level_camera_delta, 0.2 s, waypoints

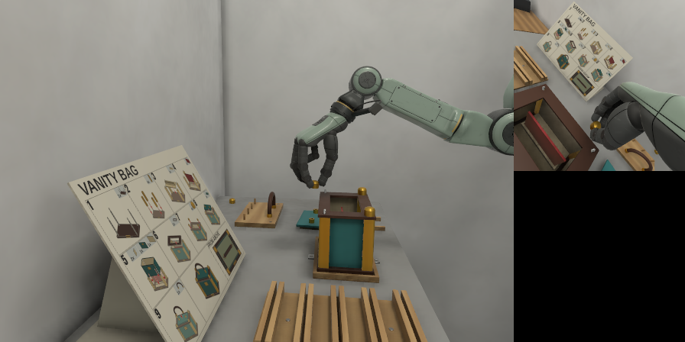R 140 197 940, 0 100 0, -99 0 -12, 12, tips 19 40 148, 31 71 150, 8 70 149, -14 51 67. Base. Camera 373, 0 18 98, 100 1 0

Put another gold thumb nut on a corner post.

R520502520500484500488t502517494i498490497m500494497r500500500 B500500500
